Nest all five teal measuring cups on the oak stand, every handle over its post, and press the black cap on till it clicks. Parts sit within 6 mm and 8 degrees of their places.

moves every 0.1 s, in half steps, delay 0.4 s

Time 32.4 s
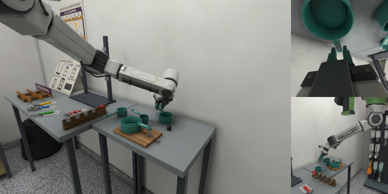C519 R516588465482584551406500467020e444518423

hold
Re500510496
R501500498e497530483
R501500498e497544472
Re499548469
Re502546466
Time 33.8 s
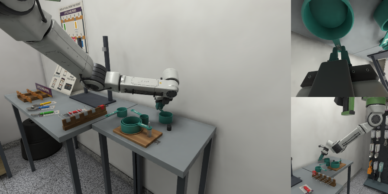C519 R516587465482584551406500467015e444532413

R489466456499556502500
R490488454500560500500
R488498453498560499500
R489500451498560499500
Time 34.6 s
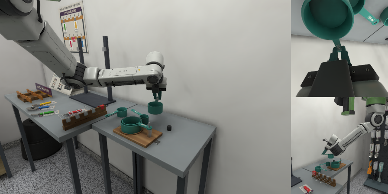C519 R513568452513584553403500525015e421531416

R488500449500560500500e439464510
R486500448500560500500e444458512
R486498448497560501500
R485498450497562501500
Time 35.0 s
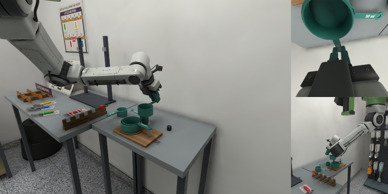C519 R510569441535584542424500565015e405528417

R485500450500562500500
R484500447500560500500
R484498449499560502500
R484498449497560501500e505398542
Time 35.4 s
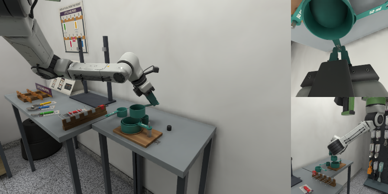C519 R508568430549584523459499591015e394520419

R482500448497562501500e517400541
R481498450500560500500
R483498451500558500500e526434525
R486500458500550500500e524466515
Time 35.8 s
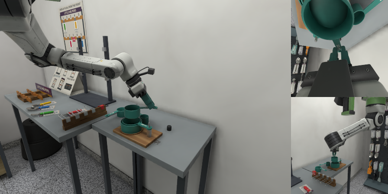C519 R504568419554584499502499600015e388506424

R488504468500538500500e514500504
R492508479500524500500e507516499
R496514489501512503500e505518498
R499518497
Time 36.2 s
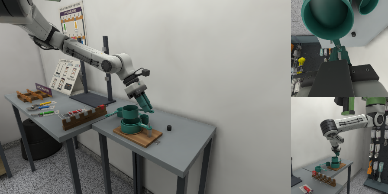C519 R500568408549584476544500590015e392488431

R499512502
hold
R500500500
hold
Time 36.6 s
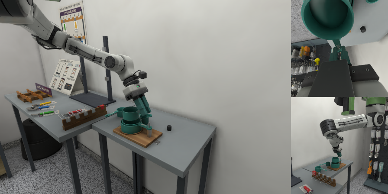C519 R499570403543584467561500579015e394490431

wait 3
R500500500
R501502498
R499510497500502500500
R498518499
R500522500
R500522500
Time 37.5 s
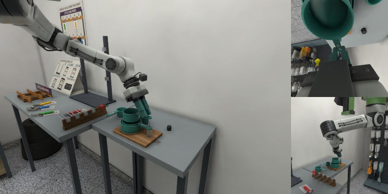C519 R499572403543584467561500579015e394491431

R500524500
R500524500
R500520500499500497500
R499514502498500495500
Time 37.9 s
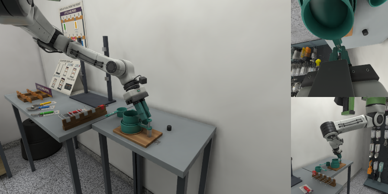C519 R499576403542584466562500579015e395493431

R500508500
R500504500498500499500
hold
hold
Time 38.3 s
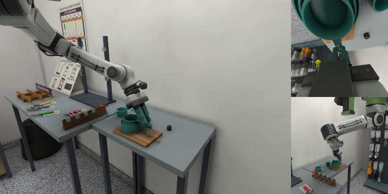C519 R499580403543584466562500579015e395497430

hold
R498500499500500500517
hold
hold
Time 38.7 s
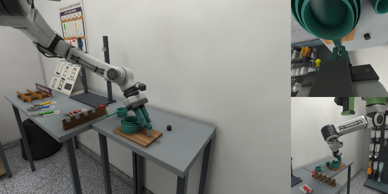C519 R499582403544582465562500579015e395498430

hold
hold
hold
hold
hold
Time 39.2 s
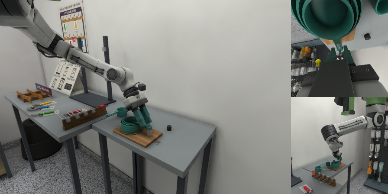C519 R499582403544582465562500579031e394498430

R500490500
R500480500
R497464503503502497500
R490454507509506495500
R477464516518512489500
R464484526527518484500
R454498534538524480500
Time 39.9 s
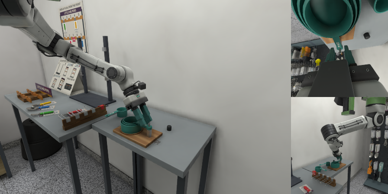C519 R499580403544582465562500579032e394496430

R450502539544528480500
R449504541547530484500
R450504543547530488500
R452504544548530491500e445506462
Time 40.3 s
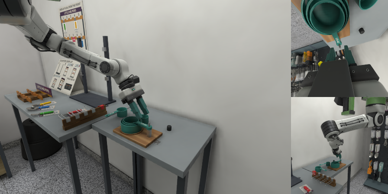C519 R494573407548583472567486572032e387491428

R452504544548530495500e438530448
R451502546550530501500e439546440
R453500547550530505500e447548439
R453500547549530509500e456544441
